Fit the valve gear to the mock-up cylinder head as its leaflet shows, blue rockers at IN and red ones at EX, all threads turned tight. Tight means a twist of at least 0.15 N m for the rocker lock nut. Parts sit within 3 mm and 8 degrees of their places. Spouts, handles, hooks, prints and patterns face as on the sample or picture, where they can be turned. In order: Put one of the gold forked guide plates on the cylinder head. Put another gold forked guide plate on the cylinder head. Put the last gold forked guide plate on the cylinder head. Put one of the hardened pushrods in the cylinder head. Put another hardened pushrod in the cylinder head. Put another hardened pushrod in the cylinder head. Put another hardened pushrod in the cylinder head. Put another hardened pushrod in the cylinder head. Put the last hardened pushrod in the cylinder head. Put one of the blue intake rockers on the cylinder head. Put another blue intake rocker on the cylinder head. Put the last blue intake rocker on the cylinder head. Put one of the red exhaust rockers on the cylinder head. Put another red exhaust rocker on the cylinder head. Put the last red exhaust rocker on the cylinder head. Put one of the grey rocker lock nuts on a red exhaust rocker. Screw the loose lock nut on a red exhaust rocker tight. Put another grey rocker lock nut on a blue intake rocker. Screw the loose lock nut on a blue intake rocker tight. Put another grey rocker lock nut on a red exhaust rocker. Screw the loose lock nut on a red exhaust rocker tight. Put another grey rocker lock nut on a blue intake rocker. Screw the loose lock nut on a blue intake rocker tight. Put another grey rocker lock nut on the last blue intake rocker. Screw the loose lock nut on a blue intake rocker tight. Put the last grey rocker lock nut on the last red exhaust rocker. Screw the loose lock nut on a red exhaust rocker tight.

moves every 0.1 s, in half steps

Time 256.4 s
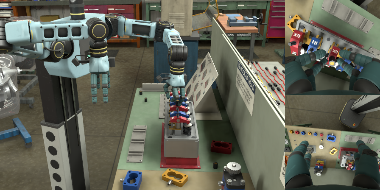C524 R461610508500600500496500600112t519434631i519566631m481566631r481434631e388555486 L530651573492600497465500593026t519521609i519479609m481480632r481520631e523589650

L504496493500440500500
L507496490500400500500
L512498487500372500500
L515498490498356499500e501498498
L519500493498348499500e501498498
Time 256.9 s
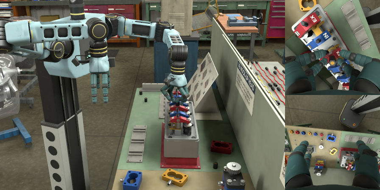C524 R461610508500600500496500600112t519434631i519566631m481566631r481434631e388555486 L532651571495600493416499554026t519521609i519479609m481480632r481520631e523590650

L521498498498344499500e501494502
L522500502500342500500
L521498508500342500500
L519498512501342498500
L516498517501344498500
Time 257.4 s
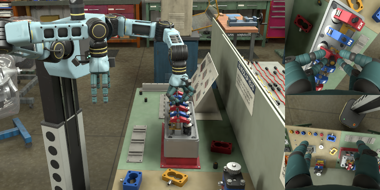C524 R461610508500600500496500600112t519434631i519566631m481566631r481434631e388555486 L537651571503600493412499452026t519521609i519479609m481480632r481520631e523589650

L513498518501344498500
L510500524500342500500
L505500524500342500500
L501500525501342498500
L495500526501344498500
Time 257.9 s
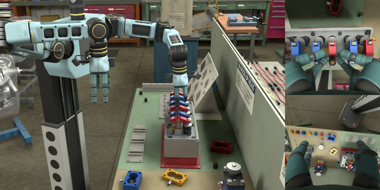C524 R461610508500600500496500600112t519434631i519566631m481566631r481434631e388555486 L539651575508600500501500400026t519521609i519479609m481480632r481520631e523590651

L491498524501344498500
L487498523500342500500
L482498520500342500500
L479500515500342500500
L478500510500344500500
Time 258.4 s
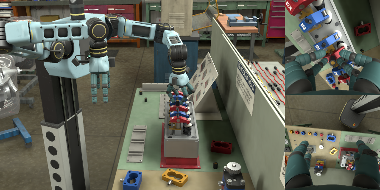C524 R461610508500600500496500600112t519434631i519566631m481566631r481434631e388555486 L537651579504600507589500454026t519521609i519479609m481480632r481520631e523592651

L476500505502344501500
L475500501502342501500
L476498495502346501500
L481500494500362500500
L485498494500386500500
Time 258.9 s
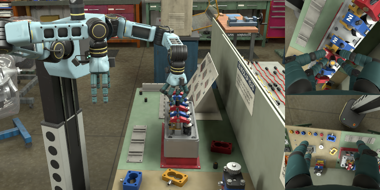C524 R461610508500600500496500600112t519434631i519566631m481566631r481434631e388555486 L532651578496600507584500554026t519521609i519479609m481480632r481520631e522596650

L491500495500424500500
hold
hold
hold
hold
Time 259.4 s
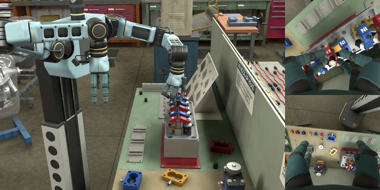C524 R461610508500600500496500600112t519434631i519566631m481566631r481434631e388555486 L531651577493600506562500579026t519521609i519479609m481480632r481520631e522597650

hold
Lm500509499r500491500
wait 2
Lm500506500r500493499
Lm500509499r500489498
Lm500512498r500486496
Lm500513497r500484494
Lm500516494r500482492
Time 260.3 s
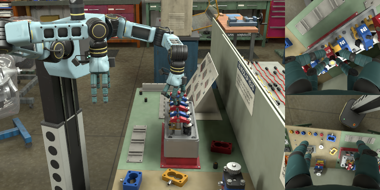C524 R461610508500600500496500600112t519434631i519566631m481566631r481434631e388555486 L531651578493600506562500579026t519521609i519479609m481486633r481514633e522597650

Lm500517493
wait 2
L500500506500528500500
L504500509500560500500
L509500511500600500500
L515500513500628500500
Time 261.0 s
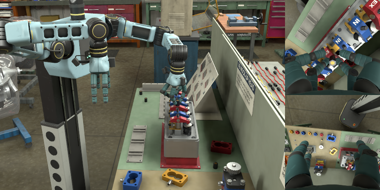C524 R461610508500600500496500600112t519434631i519566631m481566631r481434631e388555486 L532651579496600507584500554026t519521609i519479609m481486633r481514633e522596650

L518500509500646500500
L521500506500654500500
L520500502500656500500
L520500495500656500500
L519500491500658500500
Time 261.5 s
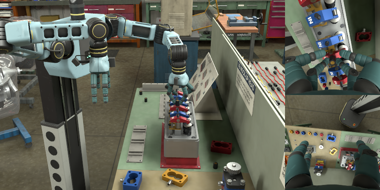C524 R461610508500600500496500600112t519434631i519566631m481566631r481434631e388555486 L537651579504600507589500454026t519521609i519479609m481486633r481514633e523593650

L516500488500658500500
L513500485500658500500
L507500481498658499500
L502500480498658499500
L498500479498658499500
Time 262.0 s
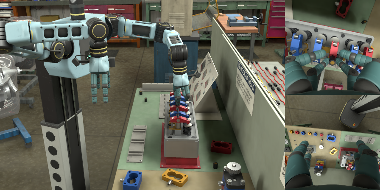C524 R461610508500600500496500600112t519434631i519566631m481566631r481434631e388555486 L539651575508600500501500400026t519521609i519479609m481486633r481514633e523591650

L493500479498656499500
L489500482498656499500
L484500485498656499500
L481500488498658499500
L478500491498658499500
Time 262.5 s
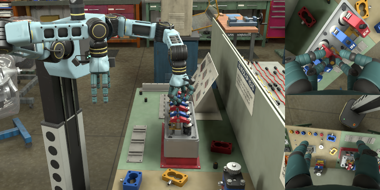C524 R461610508500600500496500600112t519434631i519566631m481566631r481434631e388555486 L537651571504600493412500452026t519521609i519479609m481486633r481514632e523590651

L476500497500658500500
L475500501500656500500
L476500505500656500500
L476500510499656502500
L479500515499654502500e500492500
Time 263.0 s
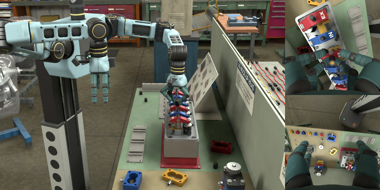C524 R461610508500600500496500600112t519434631i519566631m481566631r481434631e388555486 L532651571496600493416500554026t519521609i519479609m481486633r481514632e523590650

L483500516499638502500
L487500517499616502500
L492500512499576502500
hold
L496500505500516500500
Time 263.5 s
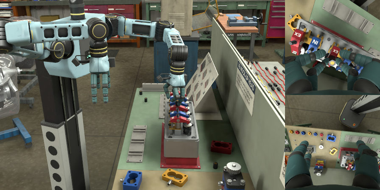C524 R461610508500600500496500600112t519434631i519566631m481566631r481434631e388555486 L531651573492600497464500593026t519521609i519479609m481486633r481514632e523589650

L497500503
hold
hold
Lm500492500r500507500
Lm500489500r500511500
hold
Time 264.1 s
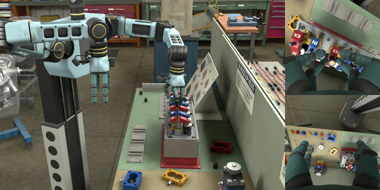C524 R461610508500600500496500600112t519434631i519566631m481566631r481434631e388555486 L530651573492600497465500594026t519521609i519479609m481479633r481520632e523589650

Lm500494499r500506499
Lm500501499r500499499
Lm500504499r500497499
Lm500504499
Lr500498500
hold
Lr500499500
hold
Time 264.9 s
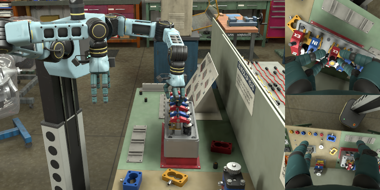C524 R461610508500600500496500600112t519434631i519566631m481566631r481434631e388555486 L530651573492600497465500594026t519521609i519479609m481480631r481520631e523589650

hold
L501498498500464500500
L504496493500424500500
L510496488500384500500
L514498487500360500500
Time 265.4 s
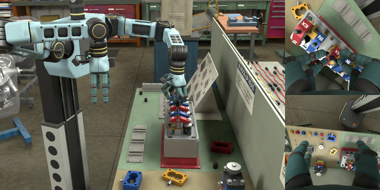C524 R461610508500600500496500600112t519434631i519566631m481566631r481434631e388555486 L531651572494600495431499572026t519521609i519479609m481480631r481520631e523589650

L517498490500346500500
L521498493500340500500
L521498500498338499500
L524498505499338498500
L522498511499338498500
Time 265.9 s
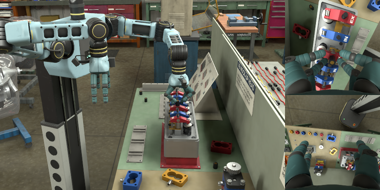C524 R461610508500600500496500600112t519434631i519566631m481566631r481434631e388555486 L536651570502600492404500472026t519521609i519479609m481480631r481520631e523589650

L519498514501338498500
L515500519500338500500
L512500522500338500500
L507500525500338500500
L503498526501338498500
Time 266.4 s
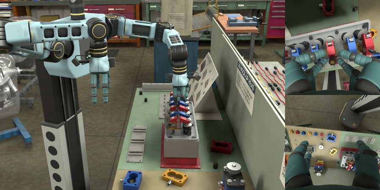C524 R461610508500600500496500600112t519434631i519566631m481566631r481434631e388555486 L539651574508600498483500401026t519521609i519479609m481480631r481520631e523590651

L497498526501338498500e499502496
L491498524501338498500e500502494
L487500523500338500500
L484500520500340500500
L480500517500350500500
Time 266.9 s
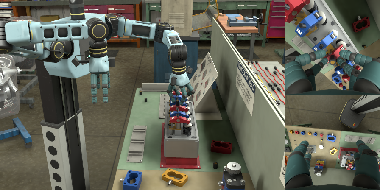C524 R461610508500600500496500600112t519434631i519566631m481566631r481434631e388555486 L537651578505600506580500440026t519521609i519479609m481480631r481520631e523591651

L482500511502368501500
L485498508502410501500
L493498504500450500500
hold
hold
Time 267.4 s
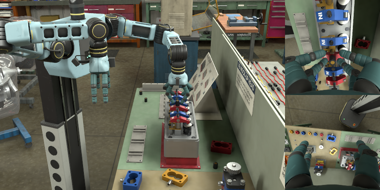C524 R461610508500600500496500600112t519434631i519566631m481566631r481434631e388555486 L535651579501600508599500486026t519521609i519479609m481480631r481520631e523593651

hold
hold
Lm500509500r500491500
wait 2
Lm500506499r500493499
L497500503m500510497r500490497
Lm500513496r500486495
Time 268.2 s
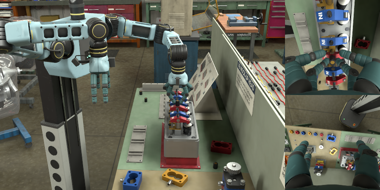C524 R461610508500600500496500600112t519434631i519566631m481566631r481434631e388555486 L535651579501600508599500487026t519521609i519479609m481486632r481515632e523593651

Lm500516494r500484493
Lm500517493r500482492
Lm500518492
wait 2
L504500501500534500500
L508500500500570500500
L514500496500610500500
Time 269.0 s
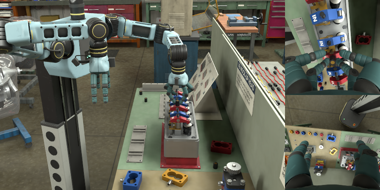C524 R461610508500600500496500600112t519434631i519566631m481566631r481434631e388555486 L536651579503600508594500466026t519521609i519479609m481487632r481514632e523593651

L515500492500636500500
L515500485500652500500
L511500482500660500500
L508500479500662500500
L502500478498662499500
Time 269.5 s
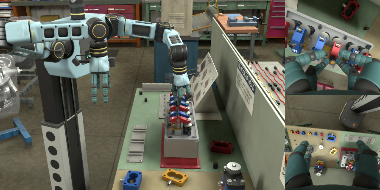C524 R461610508500600500496500600112t519434631i519566631m481566631r481434631e388555486 L539651576508600502519500402026t519521609i519479609m481487632r481514632e523591650

L496500478498662499500
L492500479498662499500
L487500482498662499500
L482500484498662499500
L479500488498662499500
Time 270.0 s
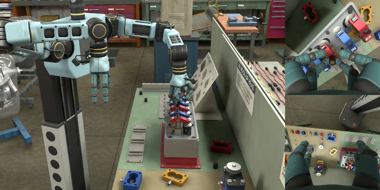C524 R461610508500600500496500600112t519434631i519566631m481566631r481434631e388555486 L538651571505600493420500440026t519521609i519479609m481486632r481514632e523590650

L475500493498662499500
L473500499500662500500
L474500503500662500500m500504499r500496499
L474500509499662502500m500506498r500494498
L477500514499660502500m500510496r500491497
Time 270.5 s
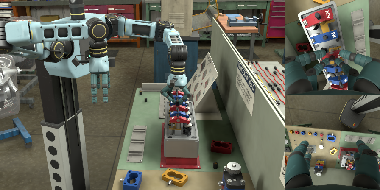C524 R461610508500600500496500600112t519434631i519566631m481566631r481434631e388555486 L533651571496600493411500545026t519521609i519479609m481485632r481514632e523589650

L481500515499646502500m500513495r500488496
L485500516499626502500m500517493r500486495
L490500512499586502500m500518492r500483493
hold
hold
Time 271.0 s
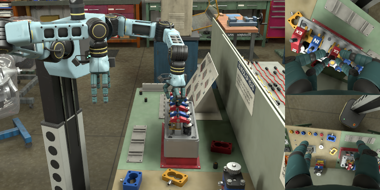C524 R461610508500600500496500600112t519434631i519566631m481566631r481434631e388555486 L531651573492600497458500591026t519521609i519479609m481485632r481514632e523589650

L497500503500506500500m500505499r500496499
Lm500508498r500493498
Lm500512496r500490496
Lm500502498r500502498
Lm500500498r500506498
Lm500497498r500509499
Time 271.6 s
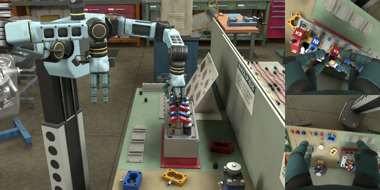C524 R461610508500600500496500600112t519434631i519566631m481566631r481434631e388555486 L531651573492600497460499591026t519521609i519479609m481484632r481517631e523589650

Lm500496499r500508500
Lm500495500r500502501
Lm500498501r500498501
hold
Lm500501500
